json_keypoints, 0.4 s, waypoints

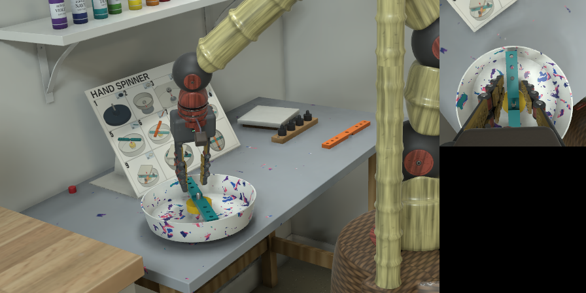R 470 222 102, 26 -12 -96, -46 -89 -1, 35. Base. Camera -615 1110 703, 70 -63 -35, -69 -72 -8
{"arm": {"points": [439.7, 236.6, 217.1, 483.1, 246.5, 102.2, 457.6, 197.5, 101.7]}, "base": [0.0, 0.0, 0.000]}

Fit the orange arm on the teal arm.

{"arm": {"points": [449.6, 66.5, 250.7, 499.9, 91.9, 140.7, 464.4, 45.7, 129.8]}, "base": [0.1, 0.1, 0.000]}
